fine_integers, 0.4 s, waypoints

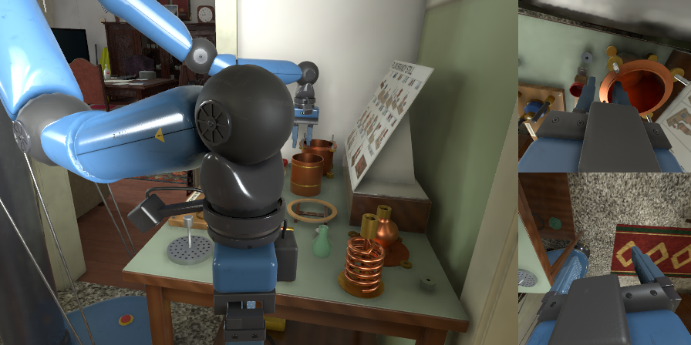R 478 -541 902, 0 0 -100, 0 -100 0, 94. L 679 269 871, 0 0 -100, 97 -24 0, 34. Base. Camera 473 -802 1176, 6 93 -35, 100 -6 2
47792,-54143,90166,31415,-2,-10,9400,67923,26889,87058,-24740,-19284,-22,3395,0,0,0

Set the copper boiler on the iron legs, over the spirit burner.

47789,-54147,90147,31416,-2,-4,9400,67941,26941,86544,-24746,-19292,-53,3395,-2,-1,-3
